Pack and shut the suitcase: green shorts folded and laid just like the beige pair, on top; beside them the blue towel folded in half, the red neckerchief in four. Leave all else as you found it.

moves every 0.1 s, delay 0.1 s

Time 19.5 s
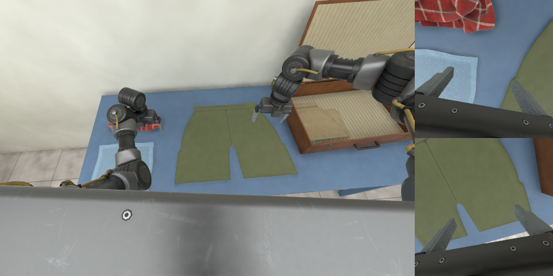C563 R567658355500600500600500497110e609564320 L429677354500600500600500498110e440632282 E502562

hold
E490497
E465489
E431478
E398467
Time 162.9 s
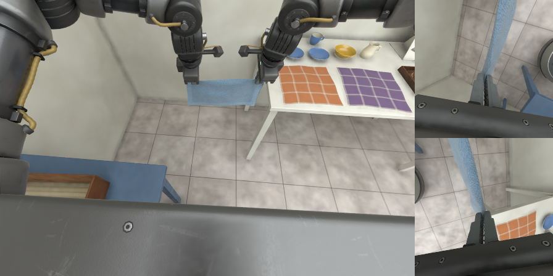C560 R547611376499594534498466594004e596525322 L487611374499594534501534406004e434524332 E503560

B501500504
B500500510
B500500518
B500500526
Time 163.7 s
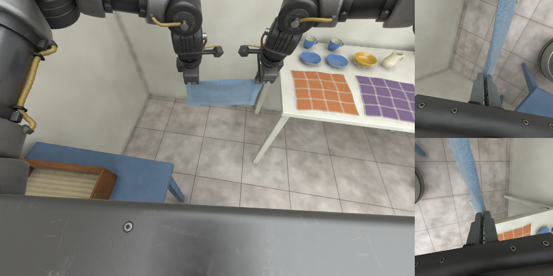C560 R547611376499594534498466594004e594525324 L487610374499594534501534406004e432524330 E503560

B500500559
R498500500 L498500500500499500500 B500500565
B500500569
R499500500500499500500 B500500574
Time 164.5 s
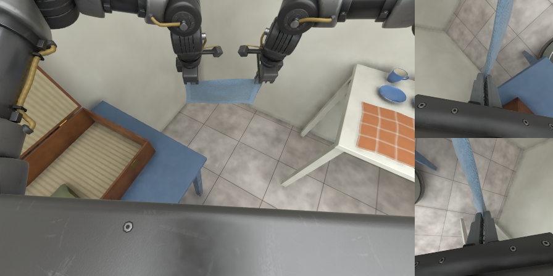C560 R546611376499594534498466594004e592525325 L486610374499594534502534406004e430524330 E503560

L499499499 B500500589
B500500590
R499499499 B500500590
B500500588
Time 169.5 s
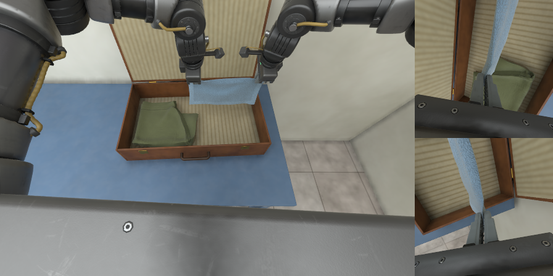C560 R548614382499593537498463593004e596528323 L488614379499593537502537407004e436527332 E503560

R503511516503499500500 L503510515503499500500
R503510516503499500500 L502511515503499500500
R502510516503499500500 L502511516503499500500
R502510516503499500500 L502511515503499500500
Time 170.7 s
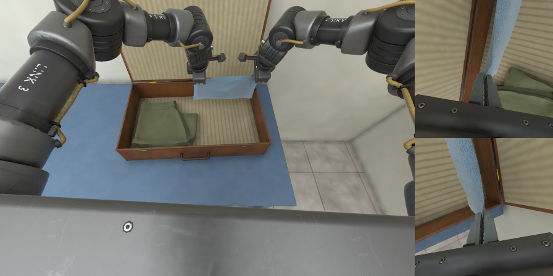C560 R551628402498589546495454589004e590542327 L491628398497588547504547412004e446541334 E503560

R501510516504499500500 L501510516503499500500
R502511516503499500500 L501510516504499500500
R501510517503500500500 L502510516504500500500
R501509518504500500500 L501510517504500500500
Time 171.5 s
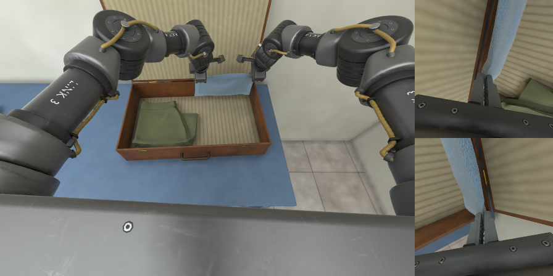C560 R551637417497584554495446584004e579553329 L491637413497584554505554416004e456554333 E503560

R499509516505500500500 L498510517504500500500
R499511514504500500500 L499511514504500500500
R499512513504500500500 L500512513504500500500
R499515511504500500500 L499515512504500500500
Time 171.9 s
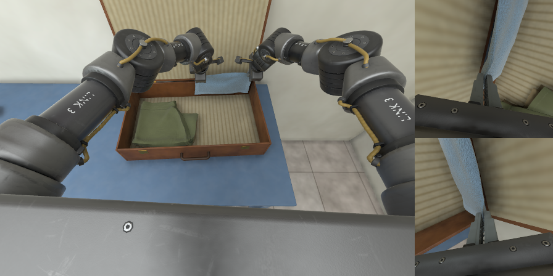C560 R550641423497581558495442581004e573560329 L491641419497581558505558419004e462561330 E503560

R500516510 L499518510503500500500
R500518506502500500500 L499518506503499500500
R500517502502500500500 L500517502
R500512495501500500500 L498515495500499501500e504512494
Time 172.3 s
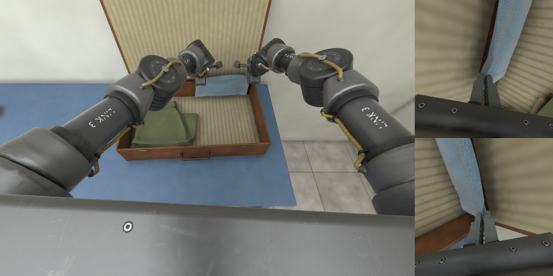C560 R550648426497579561495439579004e567568328 L490649422497579561506561421004e471573325 E503560

R501506490499500500500 L501507490498500501500e485495506
R501501485497500500500 L501501485497500500500e468484516
R500500483497500500500 L502497484
R500499484498500500500 L501498485498501500500
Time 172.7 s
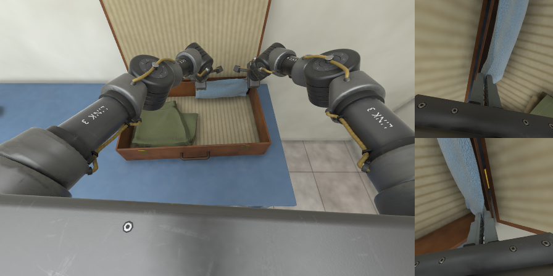C560 R550650421497581559495441581004e574565328 L491650417496581558505559419004e461569329 E503560

R501501487 L501500487
R501500493 L500500492499500500500
hold
hold
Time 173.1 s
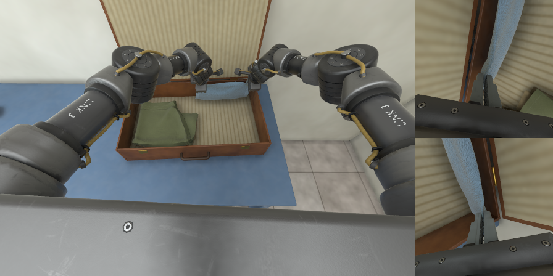C560 R551650417497582558495442581004e578564328 L491650413496582557505557418004e457567331 E503560

hold
hold
R500499499500500500500
hold
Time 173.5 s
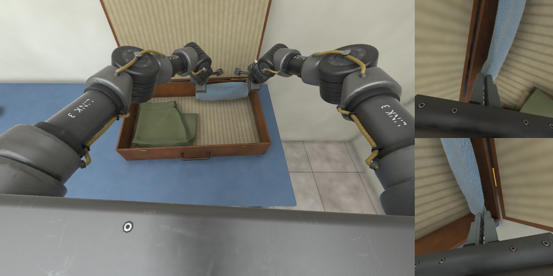C560 R551650417497582558495442582004e578564328 L491650413497582557505557418004e457567331 E503560

hold
hold
hold
R500500500
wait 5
R500501498500500500500 L501501498
R500503495499500500500 L501502495499500500500
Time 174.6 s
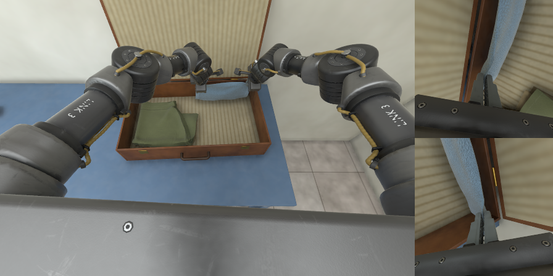C560 R551650417497582557495443582004e578564328 L491651413497582557505557418004e457568331 E503560

R501505491498500500500 L500504491
R501506489498500500500 L500506489498500500500
R501508487497500500500 L500509487497500500500
R501510486497500500500e504499500 L501510486497500500500
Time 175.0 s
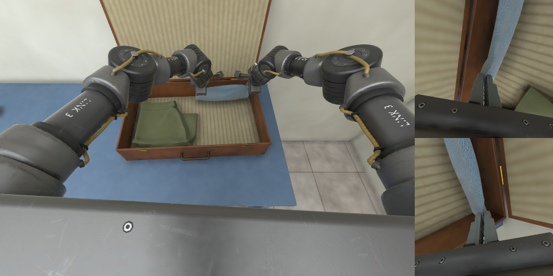C560 R551653413497584555495445584004e580564327 L491653409497584555505555416004e455568331 E503560

R501511485497500500500 L501511485497500500500
R500511486496500499500 L501511485497500500500
R500512485496500499500 L500512486497500500500
R500512486497500500500 L500512487497500499500
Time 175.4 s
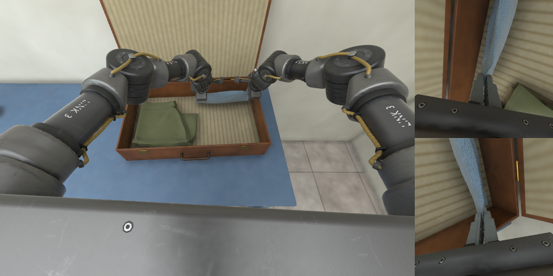C560 R551658407497586550495450586004e581564327 L492658403497586551505551414004e453570331 E503560

R501513487497500500500 L501513487496500499500
R501513488497500500500 L501513487496500500500
R501514488496500500500 L501514487497500500500
R501514487496500500500 L500514488497500500500
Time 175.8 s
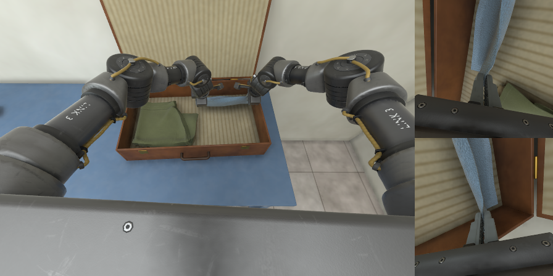C560 R552663402497588547495453588004e583567327 L492663398497588547505547412004e452573330 E503560

R500514488 L500515489497500500500
R500514489498500500500 L500515490497500500500
R501515490498500500500 L501515490
R501515491498500500500 L501514491498500500500
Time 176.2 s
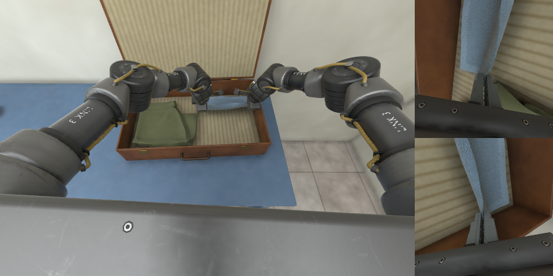C560 R552668398497590544495456589004e583569326 L492669394497590544505545411004e452575329 E503560

R501514492498500500500 L500514491
R500512493 L500512493498500500500
R500510495 L500510495
R500507496499500499500 L500507496
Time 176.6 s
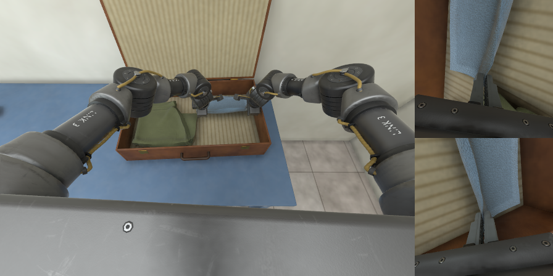C560 R552674395497590543495457590004e583573325 L493674391497590543505543410004e453579328 E503560

hold
hold
hold
hold
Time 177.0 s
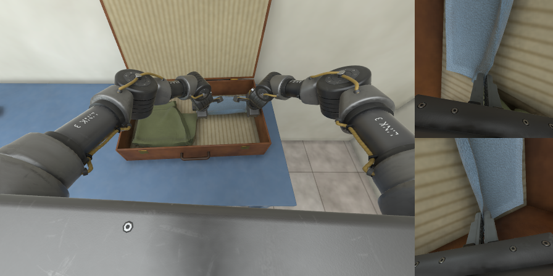C560 R552675394498591542495458591004e583574325 L492676391497591542505542410004e453580328 E503560

hold
R500501500500499501510 L500501500500500500510
R500501500500499501526 L500501499500500500526
R501501499 L500501498
R500500498500500500518 L500500498500500499528
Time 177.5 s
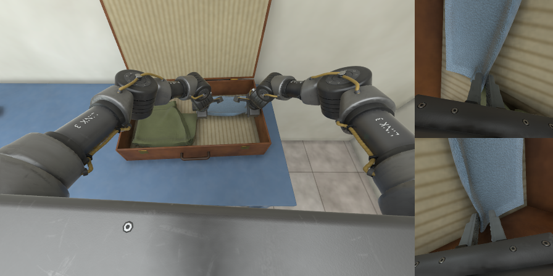C560 R552676394497591542494458591028e583575325 L492676390497590542505543410017e453580328 E503560

R500500497 L500499498
R500498497 L500498497
R500494496 L500494496
R500490495e506488502 L500490495
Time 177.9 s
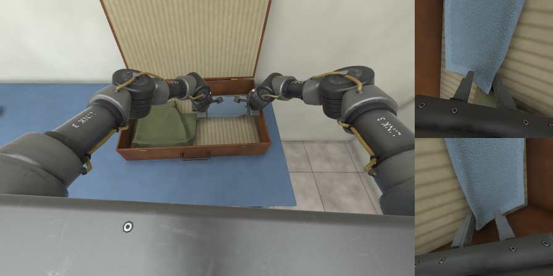C560 R552675393497591542494458591038e585574324 L493675389498590543506543410038e451580328 E503560

R500484493 L500484493e495485507
R500477491500500500504 L501478491499500500504e492482507
R501469488498500500500 L501469488498500500500e488478508
R501464484496500500500 L501464484496500500500
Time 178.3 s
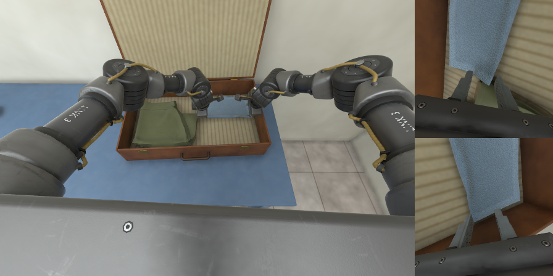C560 R552668390497591542494458591042e588568325 L493668386498591542506542409042e448575330 E503560

R501460481494500499500 L501460481494500500500
R501459478493500499504 L500459478492500500504
R501460476492500500500 L501460476492500500500
R502463474492500500500 L501463474492500500500e494472505
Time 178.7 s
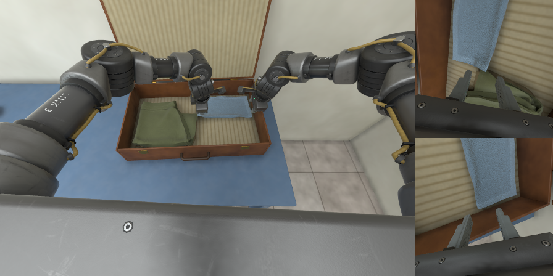C560 R553652382498594535494465593046e595556325 L493652378498594535506535406046e443565333 E503560

R501468473492500500500e508472498 L501468472492500500500e497470504
R502473473492500499504 L501473473492500500504e500469503
R501480477492500499500e504486498 L501480476493500500500e501471501
R501489481494500499500e503489498 L500489481494500500500e503477501
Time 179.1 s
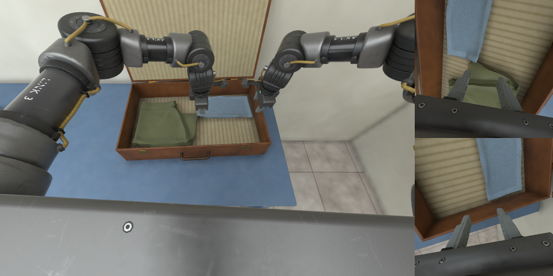C560 R554638371498597524494476597050e600543324 L494638367499597524506524403050e440550335 E503560

R500494489496500500500e502493499 L501494490496500500500
Re499496500 L501499496
L500500499
hold
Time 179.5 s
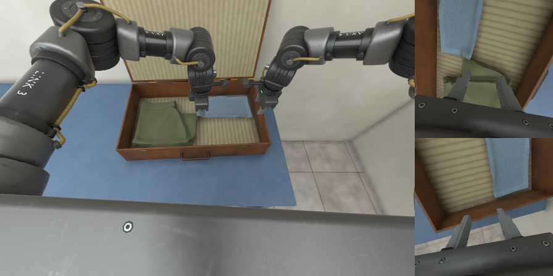C560 R554637368498598521494479598050e600541323 L494637364499598521506521402050e441547335 E503560

hold
hold
B500500502
B500500506
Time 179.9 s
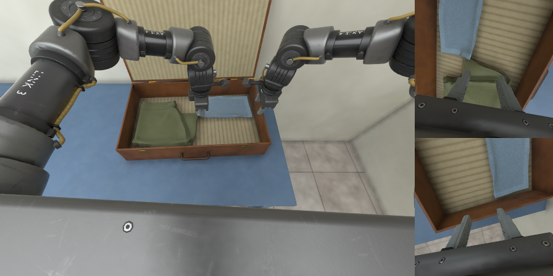C560 R554637368498598521494479598050e600541324 L494637364499598521506521402050e441547335 E503560

B500500513
B500500521
L498500500 B500500528
B500500534
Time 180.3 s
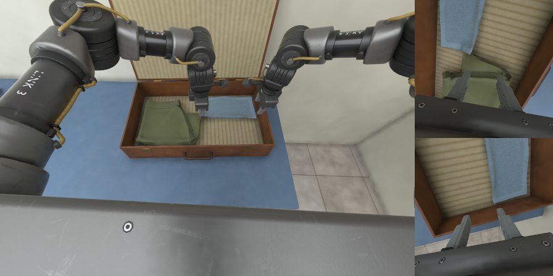C560 R554637368498598521494479598050e600541323 L494637364499598521506521402050e441547335 E503560

B500500540
R499500500 B500500547
B500500553
B500500559
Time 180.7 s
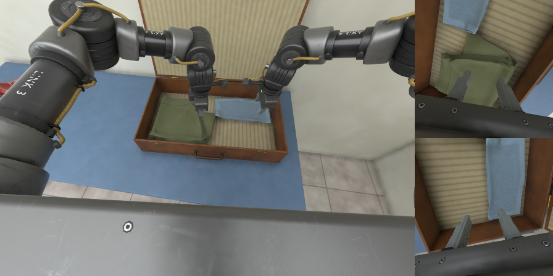C560 R554637368498598521494479598050e602541322 L494637364499598521506521402050e443547336 E503560

R498499500 L498500500 B500500563
B500500568
L499499499500499500500 B500500573
B500500577
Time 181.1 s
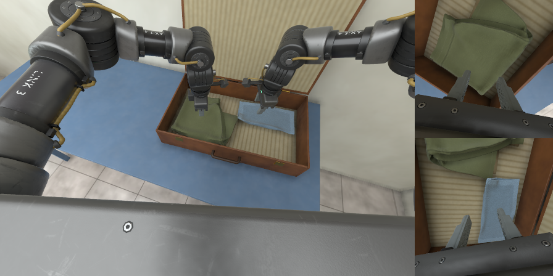C560 R553637368498598520494479598050e599541323 L493637364499598521506521402050e440547335 E503560

B500500579
L499500500 B500500584
R499500500 B500500586
B500500587
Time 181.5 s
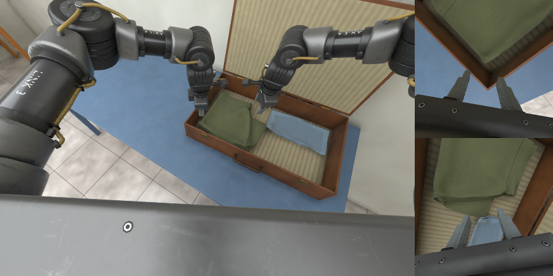C560 R553637368498598520494479598050e602541320 L493637364499598521506521402050e444547336 E503560

B500500589
B500500590
B500500590
B500500591
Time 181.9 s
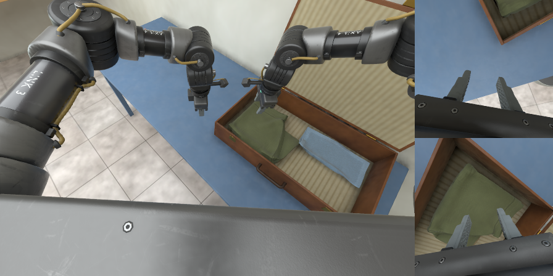C560 R553637368498598520494479598050e599541324 L493637364499598521506521402050e440547335 E503560

B500500588
B500500588
B500500584
B500500582
